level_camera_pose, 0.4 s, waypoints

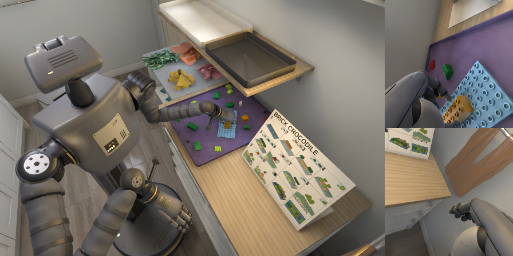R -117 772 297, 0 100 0, 92 0 -40, 96, tips 15 -12 123, 21 106 124, 4 106 125, -13 107 122, -28 104 102. L 135 933 875, 9 89 46, -98 0 18, 23, tips 13 -20 124, 15 -71 125, 6 -45 64, -10 -42 57, -22 -41 52. Base. Camera 976, -5 74 67, 100 7 0
R471693324500600500592500460096t500500500i500500500m500500500r500500500l500500500 L534733469509589546402500518023t500500500i500500500m500500500r500500500l500500500 B500500500

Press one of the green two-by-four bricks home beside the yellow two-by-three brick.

L532726484507594535402500520028t502503500i500496500m500501509r500502505l500501506
